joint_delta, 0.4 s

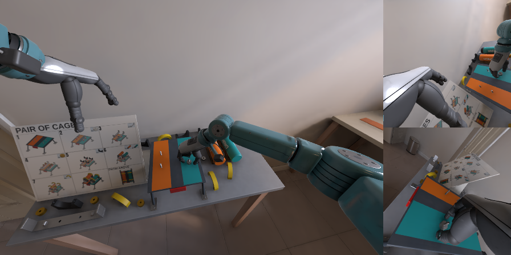R joints 82 11 -84 82 87 -55 -24, 472 86 880, 1 0 -100, 0 100 0, 20, tips 15 23 124, 16 72 125, 7 43 73. L joints 88 68 -31 133 87 -110 56, 389 299 1151, 0 0 -100, -100 0 0, 96, tips 15 12 123, 21 -106 124, 4 -106 125. Torso joints 269. Base. Head 11 40. Camera 167 16 1332, 75 14 -65, 19 -98 0

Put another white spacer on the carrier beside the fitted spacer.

R533518492535478508596501t500499500i500500500m500500501 L498501500501499502500500 T501
